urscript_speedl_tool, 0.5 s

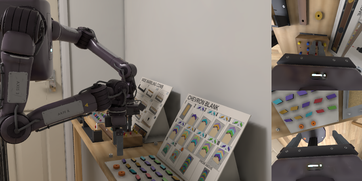R -68 407 1185, 0 100 0, 17 0 -99, 110. L -44 467 1616, 0 100 0, 95 0 33, 8. Base. Camera 531, 0 17 99, 100 1 0

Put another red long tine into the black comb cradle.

speedl(in_tool([0.000, 0.000, 0.000, 0.00, 0.00, 0.00]), a=5) # right
rq_move(0) # right
speedl(in_tool([0.001, -0.003, -0.108, 0.00, 0.00, 0.00]), a=5) # left
rq_move(255) # left
set_base([0.000, 0.000, 0.000])
